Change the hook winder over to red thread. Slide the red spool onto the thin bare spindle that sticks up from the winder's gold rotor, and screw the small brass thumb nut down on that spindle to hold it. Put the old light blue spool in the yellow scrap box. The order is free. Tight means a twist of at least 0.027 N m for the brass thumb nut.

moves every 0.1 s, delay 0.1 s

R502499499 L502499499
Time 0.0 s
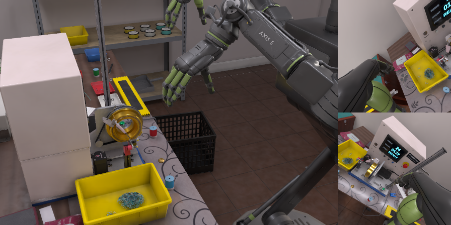C530 R515588548500600500406500467096t515488623i521606624m504606625r487607622l472604602e570560623 L510601449500600500594500534096t515512623i521394624m504394625r487393622l472396602e579581402

R502501499 L502502499
R501508499e500509500 L501508499e500509500
R501517500e500518500 L501517499e500518500
R501523500e500523501 L501523500e500523500
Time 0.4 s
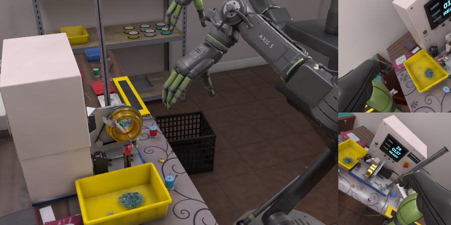C530 R515591548500600500406500467096t515488623i521606624m504606625r487607622l472604602e570562623 L510604449500600500594500534096t515512623i521394624m504394625r487393622l472396602e579583402

R502523500e499523501 L502523500e500523499
R502521499e499521500 L502521499e500522499
R501518499e500519500 L501519499e500520500
R501516499e500518499 L501516499e500518501
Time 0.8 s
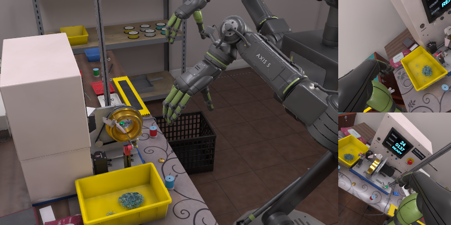C530 R515602548500600500406500467096t515488623i521606624m504606625r487607622l472604602e570572623 L511615449500600500594500534096t515512623i521394624m504394625r487393622l472396602e579593402

R502511499e501516498 L501511500e500515502
hold
hold
hold
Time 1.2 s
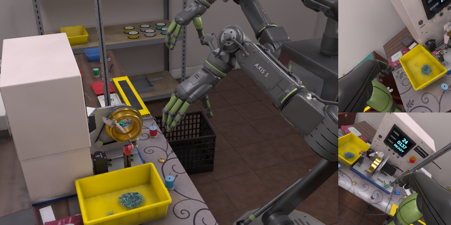C530 R515605548500600500406500467096t515488623i521606624m504606625r487607622l472604602e570578622 L510619449500600500594500534096t515512623i521394624m504394625r487393622l472396602e579599402

hold
hold
hold
R502499498499500500500 L502499499
R503499496496501499500
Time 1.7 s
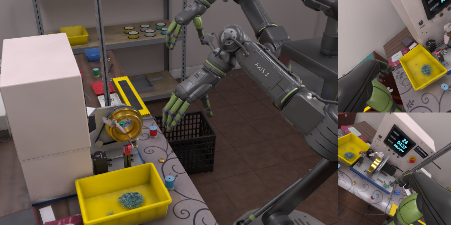C530 R515606548500600500406500467096t515488623i521606624m504606625r487607622l472604602e570578622 L510619449500600500594500534096t515512623i521394624m504394625r487393622l472396602e579598402

R505500492492503497500
R506500489488504495500e501503503
R508499486485505493500e502504504
R510498483482506491500e502507505
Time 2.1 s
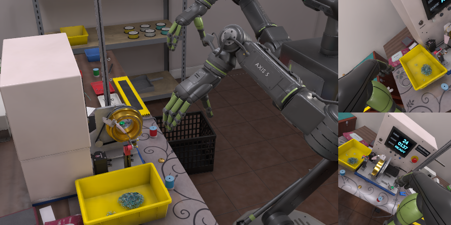C530 R516606544504599489405501470096t515488623i521606624m504606625r487607622l472604602e570579623 L511619449500600500594500534096t515512623i521394624m504394625r487393622l472396602e579598402

R511497480479507489500e501509505
R512493478476509486500e501510506
R513490477473510483500e500512507
R513486477470511480500e502513508
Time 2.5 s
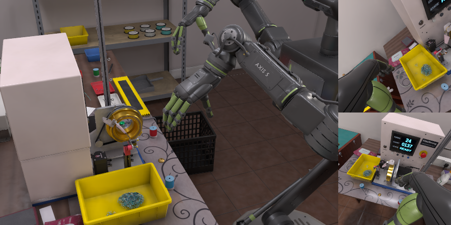C530 R521604535518589458403510479096t515488623i521606624m504606625r487607622l472604602e571582625 L511619449500600500594500534096t515512623i521394624m504394625r487393622l472396602e579598402

R513481477468512477500e502514508
R512476479466513473500e501516508
R510472481465513469500e500517508
R507468485464513465500e499519507
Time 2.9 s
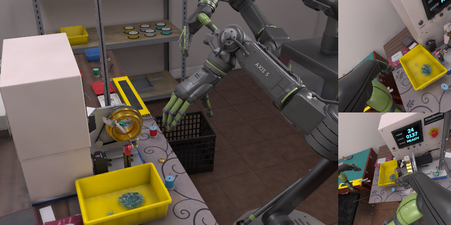C530 R527595524531549419408536486096t515488623i521606624m504606625r487607622l472604602e571588629 L511619449500600500594500534096t515512623i521394624m504394625r487393622l472396602e579598402

R503466490464512461500e499520507
R499464495463510457500e499520507
R494464501462509454500e498521506
R489468507462507450500e497522505
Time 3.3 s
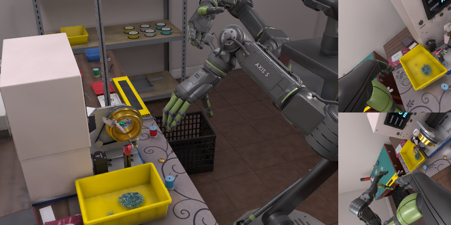C530 R528578518523480405438572470096t515488623i521606624m504606625r487607622l472604602e571596632 L511619449500600500594500534096t515512623i521394624m504394625r487393622l472396602e579598402

R484473511463505448500e496522504
R480478515463502446500e495523503
R476486517462500444500
R472494519462498442500
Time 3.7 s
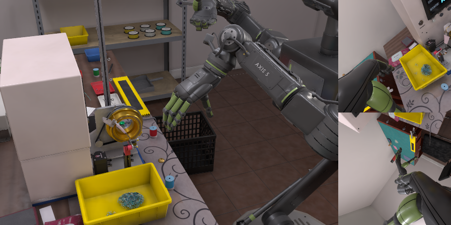C530 R520565523484434427487575435096t515488623i521606624m504606625r487607622l472604602e570606634 L511619449500600500594500534096t515512623i521394624m504394625r487393622l472396602e579598402

R468503520461496441500
R466513519459496440500
R463525518459497438500
R461537517460500439500
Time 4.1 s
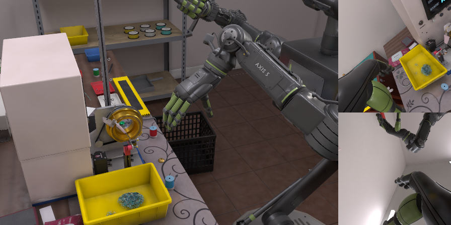C530 R502565535419451468536500407096t515488623i521606624m504606625r487607622l472604602e566616633 L511619449500600500594500534096t515512623i521394624m504394625r487393622l472396602e579598402

R463545515465504442500
R469551512472506447500
R475556511479509452500
R482558510487510456500e490508495
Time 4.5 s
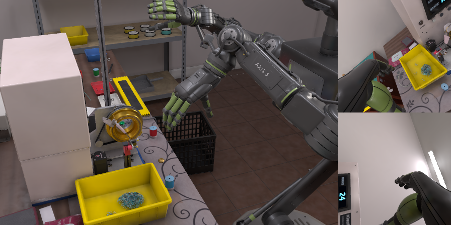C530 R484587542404522480500433426096t515488623i521606624m504606625r487607622l472604602e562623631 L510619449500600500594500534096t515512623i521394624m504394625r487393622l472396602e579598402

R489557509494509460500e490502494
R498554507498508463500e490501494
R506551505501506466500e491501495
R512545504503504469500e492500496
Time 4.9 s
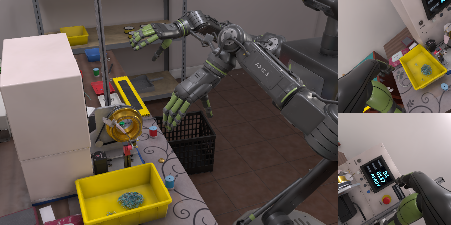C530 R479615546433573486449440438096t515488623i521606624m504606625r487607622l472604602e557626629 L511619449500600500594500534096t515512623i521394624m504394625r487393622l472396602e580598402

R516538504504503472500e491499494
R519531503505501475500e492500495
R520526502505500478500e493499496
R519520502505500481500e494499497
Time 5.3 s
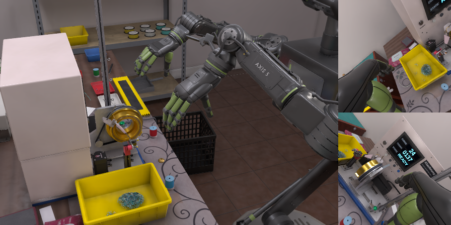C530 R486634548470595492426472438096t515488623i521606624m504606625r487607622l472604602e554625627 L511619449500600500594500534096t515512623i521394624m504394625r487393622l472396602e580598402

R518514502504500484500e494499496
R515510501503499487500e496499498
R512507501503499491500
R508503501502499495500
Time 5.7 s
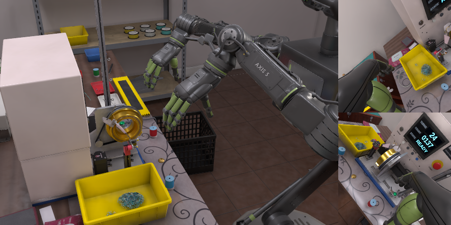C530 R495642549495600498423495437096t515488623i521606624m504606625r487607622l472604602e552625626 L511619449500600500594500534096t515512623i521394624m504394625r487393622l472396602e580598402

R504501500501500497500
hold
hold
R501498499
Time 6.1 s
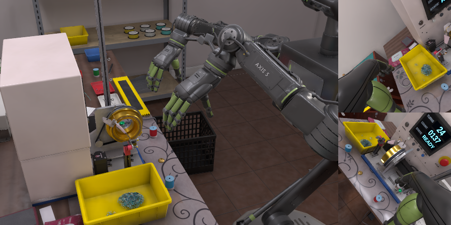C530 R497644550501600500423501436096t515488623i521606624m504606625r487607622l472604602e551625625 L511619449500600500594500534096t515512623i521394624m504394625r487393622l472396602e579598402

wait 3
R502498499
R503497499
hold
hold
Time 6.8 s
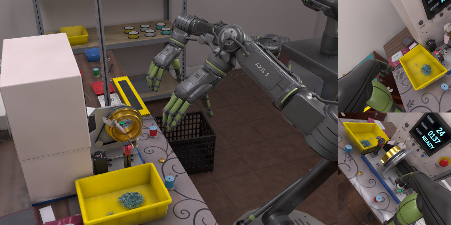C530 R497643550500600500423500437096t515488623i521606624m504606625r487607622l472604602e551625625 L511619449500600500594500534096t515512623i521394624m504394625r487393622l472396602e579599402

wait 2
Ri501500500r500494501l500499501
Ri502500500m501500500r500467498l502482507
R501499499m502500500r502439474l505451500
Ri502500500m502500500r502447453l507439474
Rr504473453l505459452
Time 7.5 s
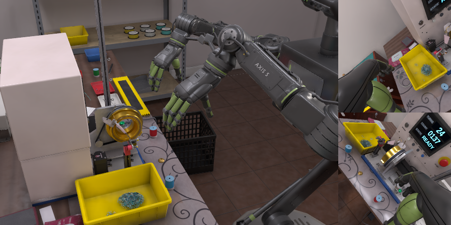C530 R497643550500600500423500437096t515488623i523605624m505606625r486567616l474579609e551625625 L511619449500600500594500534096t515512623i521394624m504394625r487393622l472396602e579599402

Rl503486463
Rr500499492
Rr500500498l501500497
Rr500500498l501500498
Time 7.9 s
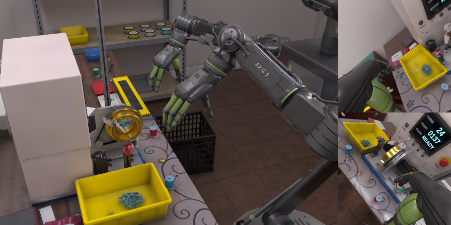C530 R497643550500600500423500437096t515488623i524605624m506606625r490540570l479538563e551625625 L511619449500600500594500534096t515512623i521394624m504394625r487393622l472396602e579599402

Rr500500498 Li501500500r500507501l500501500
Rr500500498l500500498 Li502500500m501500500r500533498l502518507
Rr500500498 Lm502500500r501561474l505549500
Rl500501499 Li502500500r502553453l507561474
Lr499527452l504541454
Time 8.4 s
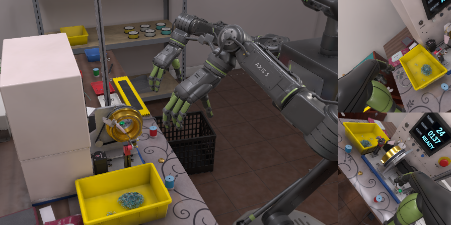C530 R497643550500600500423500437096t515488623i524605624m506606625r490540567l479538561e551625625 L511619449500600500594500534096t515512623i523395624m505394625r488418621l473408607e579599402

Rl500501499 Lr501505472l501513463
Lr501501493l500500482
Lr501500498
R501499500t500510501i500486501m500489500 L501500500500501500500t500490501i500514501m500511500r501500498l501500497
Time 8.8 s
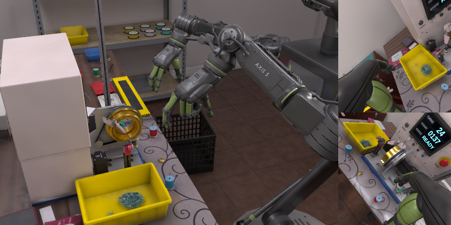C530 R497643550500600500423500437096t515488623i524605624m506606625r490540566l479539560e551625625 L511619449500600500594500534096t515512623i524395624m506394625r490460568l478461563e579599402

R500501499t500512501i500485501m500488500 L501503502499503501500t500488501i500515501m500512500
R499504499500501500500t500513501i500488500m500488500 L502507505499505501500t500486501i500512500m500512500
R498507498500502500500t500512500i500489500m500488500 L502511509498509501500t500488500i500511500m500512500
R497511498500503501500t500512500i500488500m500488500 L502516513497513502500t500488500i500512500m500512500
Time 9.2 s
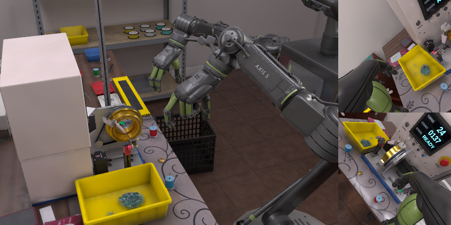C530 R496644550500600500422500437077t515500624i524590625m506594625r490540566l479539560e551625625 L511621450499600499595501530077t515500624i524410625m506406625r491460567l479461560e579600402

R496515497500504501500t500512500i500490500m500488500 L503520515496515503500t500488500i500510500m500512500
R495518497500505500500t500504500m500495500 L503522517495516503500t500496500i500505500m500505500
R493522497500506500500t500503500m500495500 L503522517495517502500t500497500m500505500
R492524497500507501500t500503500 L503522518496518502500t500497500
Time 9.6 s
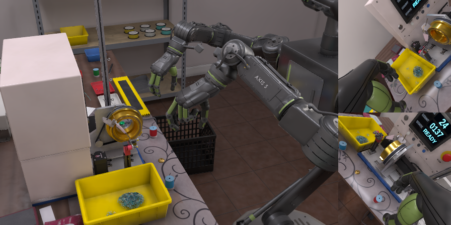C530 R494651549500600500419500442051t515513625i524578626m506580625r490540566l479539560e551627625 L511629456495600493599506508051t515487625i524422626m506420625r491460567l479461560e579605401

R492526496500507501500t500501500i500499500m500499500 L503521517496518503500t500494499i499504499m500504499r499500499l500500499
R491526495500507500500t500510499i499494499m500495499r500501498l500500499 L503522517496517503500t500498500i500501500m500501500
R491526496500507500500t500504500i500498500m500498500r500501500l501500500 L503523517496517502500i500499500
R491525496500507501500t500499500i500502500m501500500 L502522517495517502500e498510500
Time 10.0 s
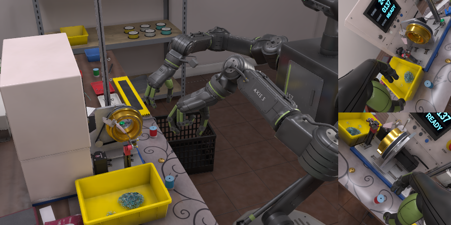C530 R490663547500600500413500451045t515517624i524575625m506577625r490540566l478539559e550630623 L511639464489599488598509481043t515483624i523425625m506423625r490460566l479461559e578611401

R491525496501507501500t500496500m500502500r500500501l500500501 L502521517495517503500
R492523496501506501500 L502522515496517503500l500500501
R493520496500505500500 L500523512496517502500
R494516497500505500500 L498523509496517502500
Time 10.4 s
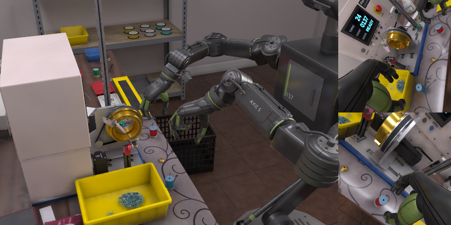C530 R485674546500600500409500460046t515516624i524577625m506577625r490540566l479539560e547635620 L511649472482597484589509456046t515484624i524423625m506423625r490460566l478461559e577616401

R496512498500504501500 L497523507496517503500
R497508498500503501500 L495524504496517503500
R498505498 L493524501496517503500
R500503499 L491524498495517503500
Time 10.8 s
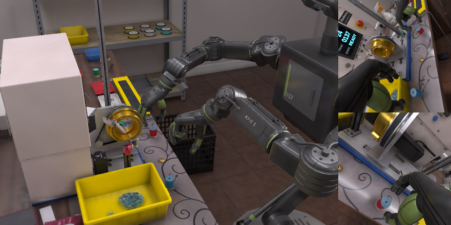C530 R482680545500600500406500465046t515516624i524577625m506577625r490540566l478539560e546638618 L509660475474595483574508433046t515484624i524423625m506423625r490460566l478461560e577622401

L490524497495517503500
L490525496496518502500
L490524496496518502500e499507502
L490523495496516503500e498505503
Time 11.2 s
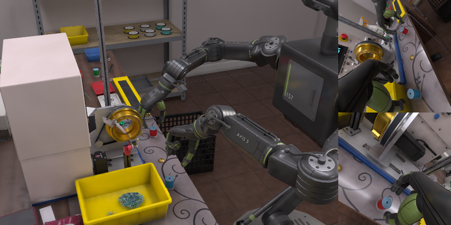C530 R482682545500600500406500466046t515516624i524577625m506577625r490540566l478539560e546639618 L504672474467593484553505416046t515484624i524423625m506423625r490460566l478461560e577627401

L491520496496514503500
L493515497497511502500
L496510498498508501500
L499505498499505501500
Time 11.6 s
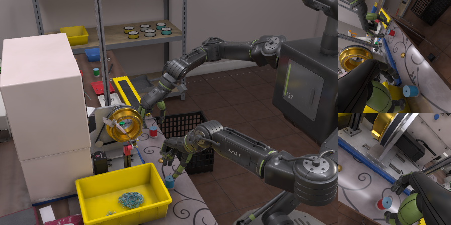C530 R482681545500600500406500466046t515516624i524577625m506577625r490540566l478539560e546639618 L499681473461591487534501406046t515484624i524423625m506423625r490460566l478461560e576630403

hold
hold
hold
L501499500
hold
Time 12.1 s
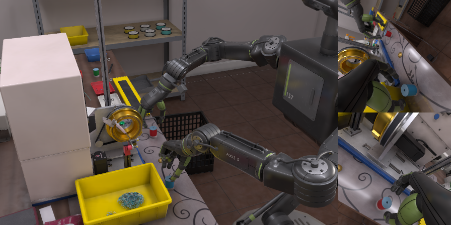C530 R482681545500600500406500466046t515516624i524577625m506577625r490540566l478539560e546639618 L499682472460591488530500405046t515484624i524423625m506423625r490460566l478461560e576631403

L502498500
hold
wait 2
R501501497500501500500 L501504499
R501505495 L501509499499500500500
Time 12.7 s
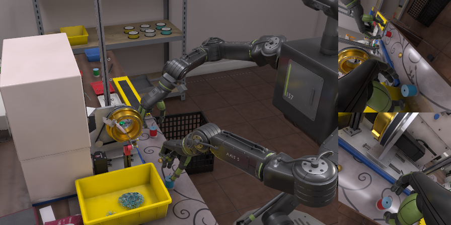C530 R482681545500600500406500466046t515516624i524577625m506577625r490540566l478539560e546639618 L499682473460591488530500405046t515484624i524423625m506423625r490460566l478461560e576630403

R501510496 L501512499
R501512498 L501513499
R501510500501500500500 L501513499
R501507500 L501510500
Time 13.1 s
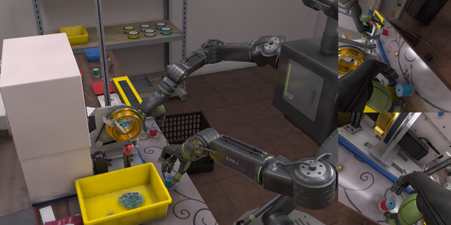C530 R482686543500600500406500467046t515516624i524577625m506577625r490540566l478539560e546641617 L499687472460591487530500405046t515484624i524423625m506423625r490460566l478461560e576633403

R501504499
hold
L501499499
hold
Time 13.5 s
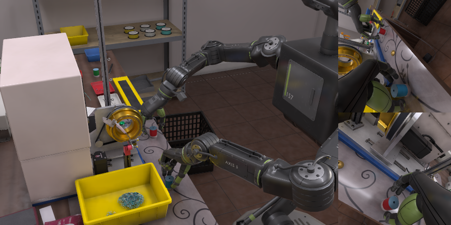C530 R482688543500600500406500467046t515516624i524577625m506577625r490540566l478539560e546642616 L499690472460591487530499405046t515484624i524423625m506423625r490460566l478461560e576635404

R501498500
hold
Rt500505500i500495500m500496500 Lt500495500i500505500m500505500
hold
Rt500505500i500495500m500496500 Lt500495500i500505500m501505500
Rt500504500i500495500m500496500 Lt500496500i500505500m501505500
Rt500504500i500495500m500496500 Lt500496500i500505500m500505500
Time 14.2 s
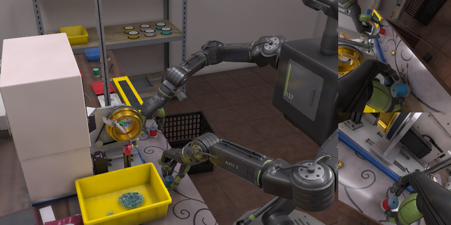C530 R482688543500600500406500467037t515521624i524572625m506573625r490540566l478539560e546642617 L499690472460591487530500405036t515479624i524428625m506428625r490460566l478461560e576635404

Ri500495500m500496500 Lt500496500i500505500m500505500
Rt500504500i500495500m500496500 Lt500495500i500505500m500505500
Rt500504500i500495500m500496500 Lt500495500i500505500m500505500
Rt500504500i500495500m500496500 Lt499500500i500505500m500501500
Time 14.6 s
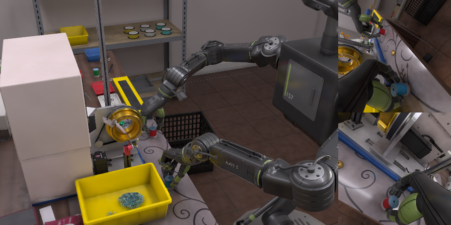C530 R482688543500600500406500467027t515525624i524566625m506568625r490540566l478539560e546641617 L499690472460591487530500405026t515475625i524434625m507434626r490460566l478461560e576635404

Rt500499500i500499500m500495500 Lt500496499i500501500m500502499
Rt500504499i500498499m500499499l501500499 Lt501490498i499502499m500504498r500499499l501500498
Rt501510498i499496499m500498499r500500498l501500498 Lt502485496i499504498m499506497r500500497
Rt501513497i499495499m500498499r500500497l501500497 Lt501485496i499506498m499507497l501499497
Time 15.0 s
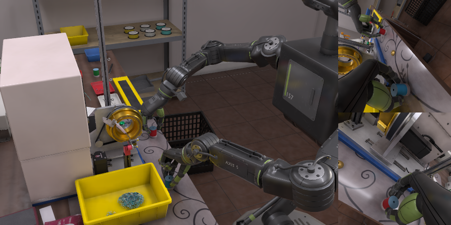C530 R482688543500600500406500467024t515525625i524563625m506565625r490540566l479539560e546641617 L499690472460591487530500405024t515474625i524436626m507435626r490460566l478461559e576635404

Rt501509498i499496499m500497499r500500497 Lr500500497
R501496499t500509498i499494498m500495498r500500497l501500497 L502496500m500508498r500500497l501499497
R501492499r500500497 L502492500r500500497
R501484499r500500497l500500498 L501484499
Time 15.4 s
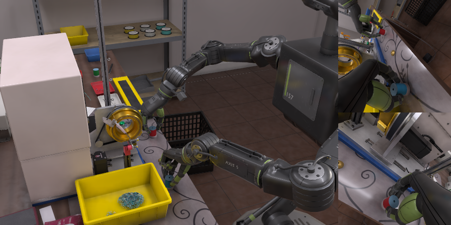C530 R482688543500600500406500467022t515527624i524563625m506566625r490540563l479539556e546641617 L499690472460591487530500405022t516473624i524436625m506435625r490460562l479460556e577635404

R501475500t501510498r500500497l500500498 L501476499i499507498m500508497r500499497l500500498
R501469500l500500498 L501470499
R501467499r500501497l500501498 L501467500e498480498
R501471499t501511498l500501498e495490499 L501471500r500499498l500499498
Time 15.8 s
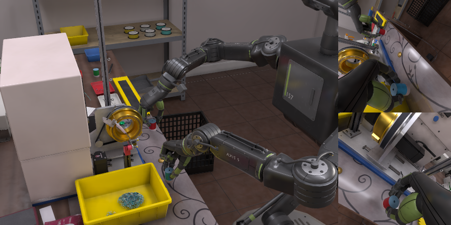C530 R482678543500600500406500467022t515527624i524563625m506565625r490540559l479539554e545639617 L499681472460591487530500405022t516473624i524436625m506435626r490459559l479460553e576630403

R501479500t501511497 L501480499
R500488500r499501499l500501499 L501488499
R501496499t502512497 Lr500499499l500499499
Ri499494498m500495498r500501499l500501499
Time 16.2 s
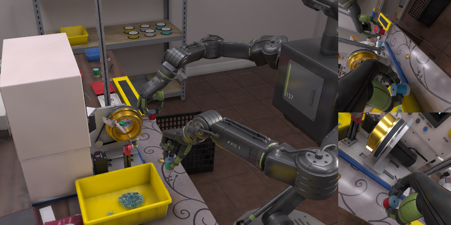C530 R482669543500600501406500466022t515527624i524563625m506566625r490541557l478541552e543636616 L499672472460591487530500405022t516473624i524436625m506435626r490459557l478459551e576624402

hold
Rt501512497r500502499
R501495499t501513497 L502497499500499500500
R501490499500499501500 L504492498500497500500
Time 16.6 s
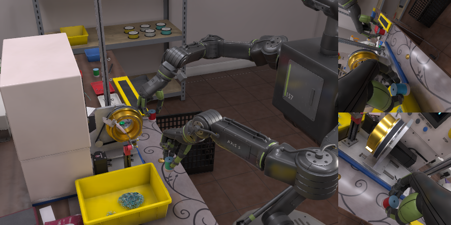C530 R482669543500600500406500466022t515527624i524563625m506565625r490542556l478542551e543636616 L499672472460591487530500405022t516473624i524436625m506435626r490458556l478458551e576624402

R501480499500496503500 L507485496500494500500
R502469498499494505500 L510477493500491501500
R503460491499492507500 L505476488500487501500
R504454483500490508500 L492481482501484500500
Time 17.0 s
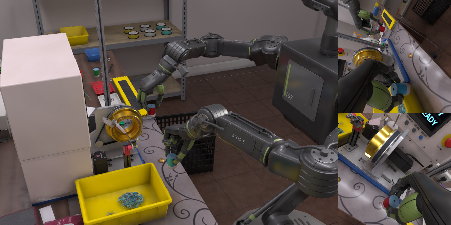C530 R482661543496600500408496462022t515528624i524563625m506566625r490543556l478542551e543634617 L501666470461590483538500408022t516473624i524436625m506435626r490458556l478458551e578621400

R504452476500489508500 L478491478501483500500
R504453473499489509500 L466498475500483500500
R502455471499489509500 L460502473500482500500
R499456469500489509500 L459503473500482501500
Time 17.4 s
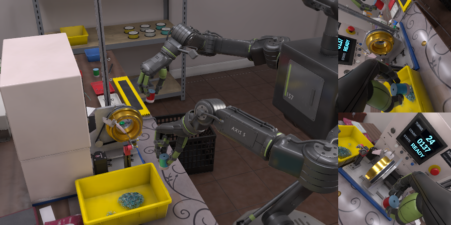C530 R483641534483599497416484448022t515528624i524563625m506566625r490543556l478542551e537631612 L493661461466591475560500420022t516473624i524436625m506435626r490458556l478458551e577618401

R492461467500488509500e479489473 L460505473500483501500e484500517
R484468464499488509500e481490472 L460508473500483501500e482501520
R477476463499489509500 L464517477500486502500
R473484465500490508500 L474531484499491501500
